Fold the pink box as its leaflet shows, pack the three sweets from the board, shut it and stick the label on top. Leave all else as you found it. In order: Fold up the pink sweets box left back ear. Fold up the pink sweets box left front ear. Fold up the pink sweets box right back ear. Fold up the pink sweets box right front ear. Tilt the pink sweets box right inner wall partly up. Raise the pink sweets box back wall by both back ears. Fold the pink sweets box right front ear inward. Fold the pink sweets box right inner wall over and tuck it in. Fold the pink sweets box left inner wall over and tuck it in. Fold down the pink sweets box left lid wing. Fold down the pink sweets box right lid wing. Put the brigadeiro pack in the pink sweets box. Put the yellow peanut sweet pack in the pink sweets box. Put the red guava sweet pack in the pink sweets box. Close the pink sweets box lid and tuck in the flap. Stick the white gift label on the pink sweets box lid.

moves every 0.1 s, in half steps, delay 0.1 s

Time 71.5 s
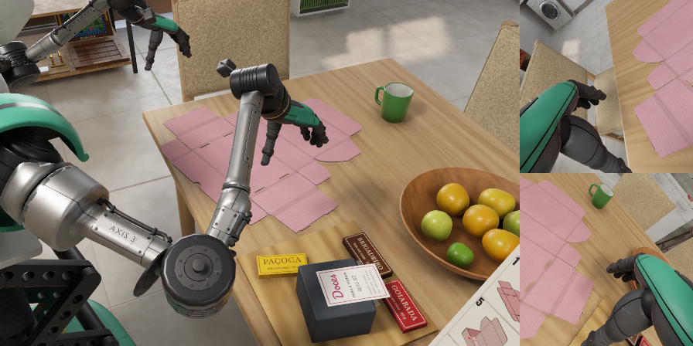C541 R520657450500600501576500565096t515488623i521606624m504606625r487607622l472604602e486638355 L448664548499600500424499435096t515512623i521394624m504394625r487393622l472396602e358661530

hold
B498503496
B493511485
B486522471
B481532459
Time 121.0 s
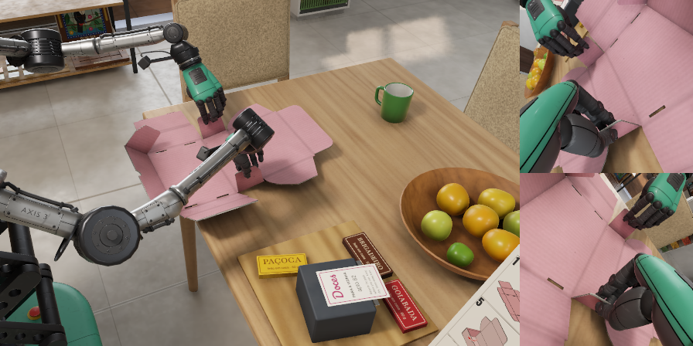C541 R499691473526596511460500591000t515538624i522550626m504551625r487551622l472549609e444659386 L473693525525596514453500588000t516462624i522450626m504449625r488449622l473451609e371656539

R480502490515502463500 L486500492517502466500
R480504490515502463500 L486500492517500464500
R482504490515502463500 L486504492517500464500
R482506490515502463500 L484506491519500465500
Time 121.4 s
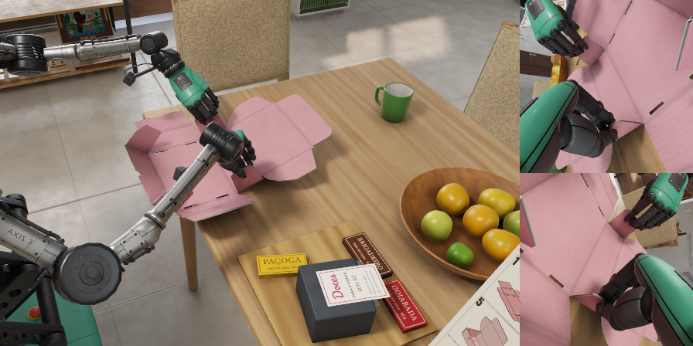C541 R496691471549585520461500592000t514538624i520550625m504551625r487551622l472549609e437665373 L471693523547585524454500589000t516462624i522450626m504449625r488449622l473451609e358662542

R482508490515500463500 L482508492518500467500
R482510492515500465500 L482510492516500468500t504469485i497520490m500506497
R483512493513500469500 L483512495515500469500
R489512495510500476500 L488510497512500477500
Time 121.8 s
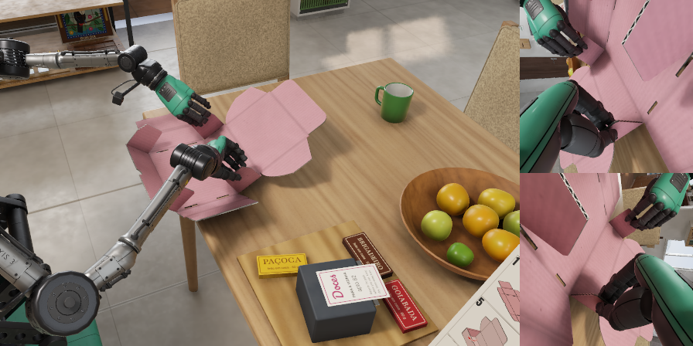C541 R492692470567569528461500592000t514538624i520550625m504551625r487551622l472549609e430669364 L468693522565569533454500589000t515462624i521450625m504449625r488449622l473451609e346665543

R495508496505500487500 L494508498
L502506501502500496500
R504506500 L503504503
hold
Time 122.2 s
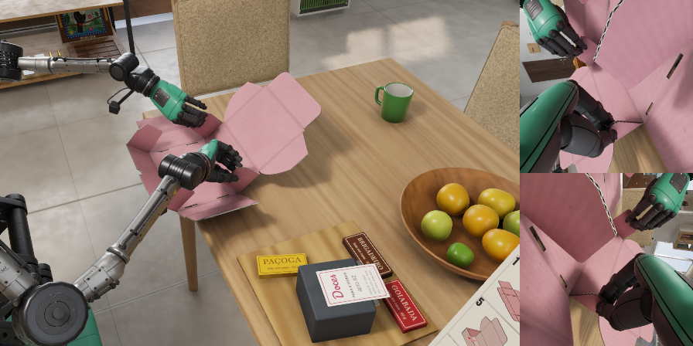C541 R492692469571564530461500592000t514538624i520550625m504551625r487551622l472549609e428670361 L467694521568564534455500589000t515462624i520450625m503449625r488449621l473451609e344666543

L501504503
hold
Rt506528487i500484493m501495497 Lt505472487i499517492m501505497r501504498
R498508495t505523490i500487494m501496498 L494506500t504476490i499515494m501504498
R492512492t504520492i501489495m500497498 L486508496t504480492i499513495m501503499r500503499
R487512490498500506500t504517494i501490496m500498499r501495498 L482510492498498506500t504483493i500511495m500502499r500502499
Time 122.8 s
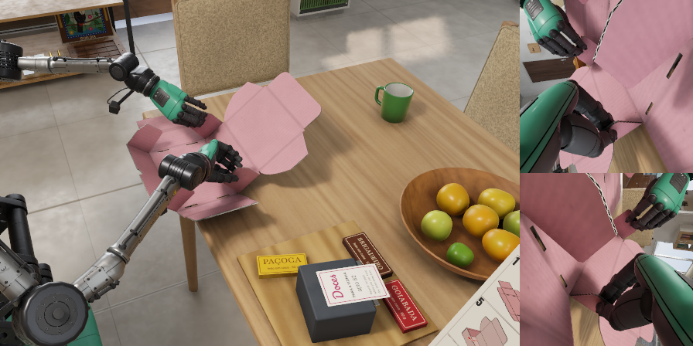C541 R491692469571564530461500592000t515538624i521550625m504551625r487550622l472549609e427670360 L467694521568564535455500589000t515462624i520450625m504449625r488449621l473451609e343666543

R483514489495500513500t503516494i498491496r501496498 L480510490495498511500t504484494i500510496m500501499
R479518489491500520500t503515495i498492497m500499500r501497499 L478514491491500520500t504485495i500509497
R477524488489502526500t503514495i498493497m500500501r501498499 L476520490487500525500t504486495r500501500
R479528489488502528500t504514495 L478526491487500527500t504487496i500508497m501500500
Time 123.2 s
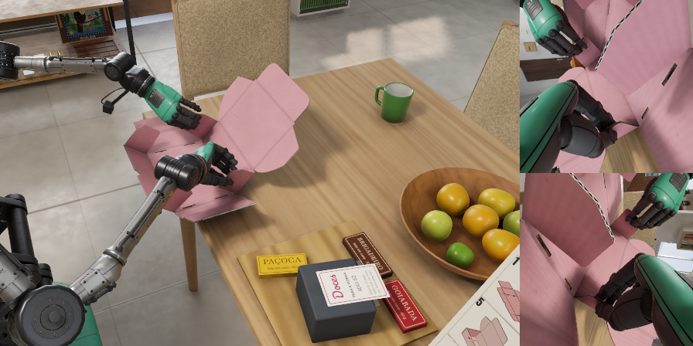C541 R487694467565570528460500592000t513536624i521549625m504551625r487550621l472549609e428669359 L462695519563571532455500589000t514463624i520450625m504449624r488449621l473451609e342665544

R482532490488500528500t506514496i499494498 L480530491487500525500m500500501
R486534492488500528500t506513496i500495498m500499499r501497499 L483534493487500525500i500506498
R490534494489502526500 L487534495487500525500t505487496l500501500
R495530496492502518500i500496498l502499500 L493528497491500520500l501501499
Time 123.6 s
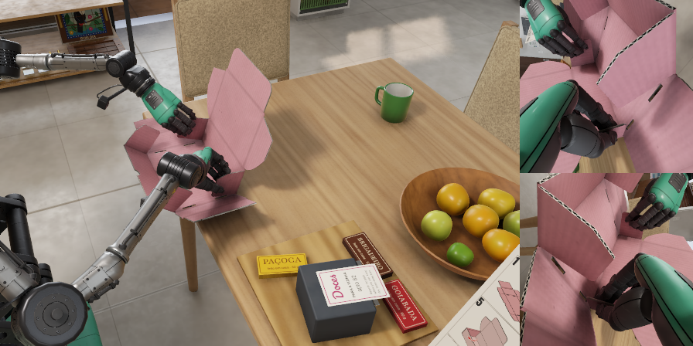C541 R483698465553582523460500592000t513535624i520548625m504551625r488551622l470550609e429669361 L458699517552582526455500589000t514464624i520452625m504448625r487449622l471450610e344665544

R502524496i500499500m500499499r500498499 Li500504499m500501499l502503499
R505514498497502507500m500499499 Ll501503499
Rt506514496 Lt506487496l500502499
L502510505
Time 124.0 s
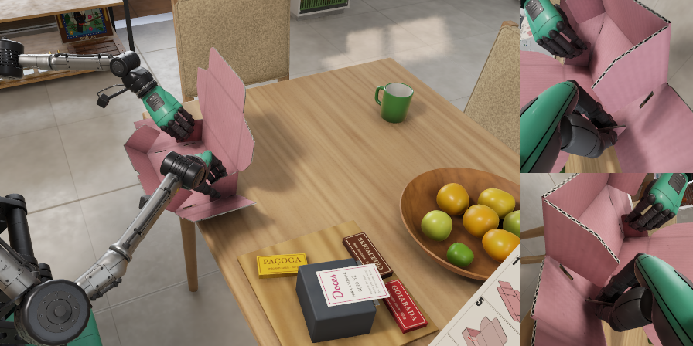C541 R481700465549585521460500592000t514535624i520548625m504551624r488551621l472551610e430669362 L457701516547585524455499589000t514464624i521452625m504449625r487449622l473449610e345665544

hold
Rt506519493i500495498m500498499 Lt506481493i500506497m500502498l499502499
R508516497499502502500t507527489i499491496m500495498r501497498l501496498 L503512503497498501500t507473489i499511496m500504498r501503498
R508518497500504500500 L505516504498498499500t508473488
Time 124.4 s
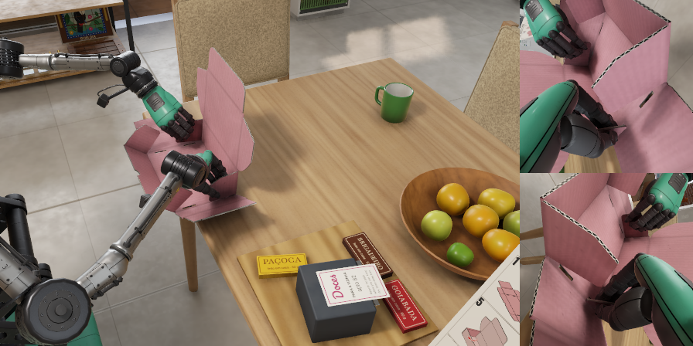C541 R481700465549585521460500592000t514536624i521548625m504551624r488552621l472551610e430669362 L457701516547585524455499589000t514464624i521452625m504449624r487449622l473449609e345665544

R506520496t508528488i499491496m501495498l500496498 L504516506500498500500
R508520497502504501500i500492497r500498499 L506518507500500500500i499512495m501504498r500502499
R508520497r500499500 L506518507500500500500t507475489i499513494
R508520497 L506518507
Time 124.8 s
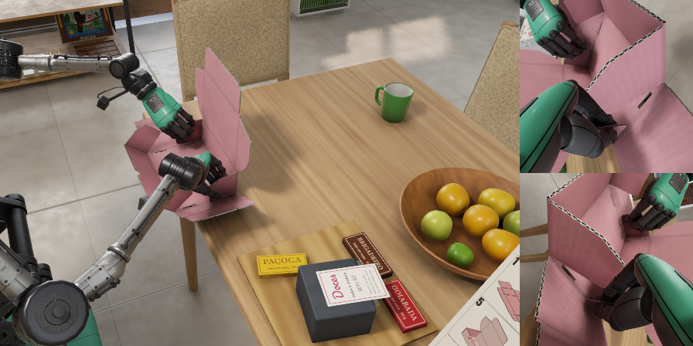C541 R481701465552583522461500592000t514536624i520547625m505550624r488551621l472551609e429669361 L458702516550583525456500590000t515463624i521451625m504449624r488448621l473449609e344665543

R508520497498504504500
hold
hold
hold
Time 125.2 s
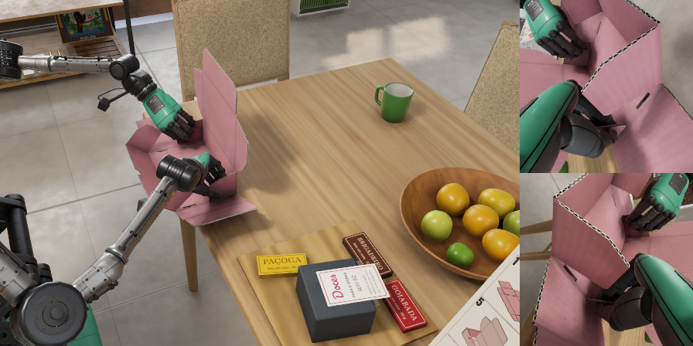C541 R481701465553582522461501592000t514536624i521548625m505550624r488552621l473551609e428669361 L458702516550583525456500590000t515463624i520451625m504449624r488448621l473449609e345665543

R510514496 Lt506480492i500510496m500503499r500502499
R510510496t508525490i499493497m500496498l499497499 L503512508t502492498i500504499m500501500r500501500l500501500
Rt508522492i499494498m500497499 Lt500501500i500499500m500499500r500499500l500499500
Rt507520493i500495498 L502510505t500501500m500499500r500499500l500499500
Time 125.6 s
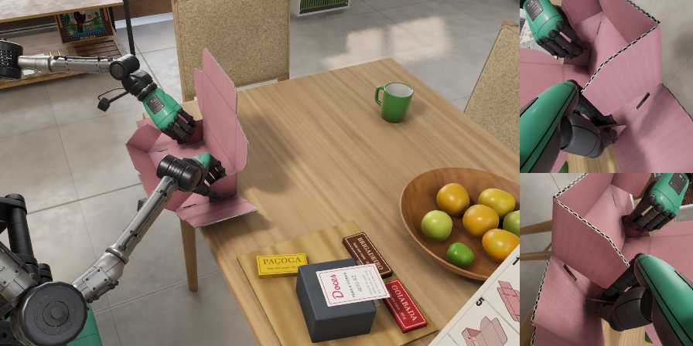C541 R481701465552582522461501592000t515536624i521548625m505550624r488552621l473551609e429669361 L458702517550583525456500590000t514464624i520450625m504449625r487448621l473448610e344665543

Ri500496499m500497499r500499500 Lt501501500i500496501m500498500r500498500l500499499
Rt507518494 L502500501t501501500i499497500m500497500r500498500
Rt507517494 L494476500496500505500t501504499i499493500m500494500r500496500l500494500
L486448496495502507500t502501499i500494500m500497500r500496500l501496500
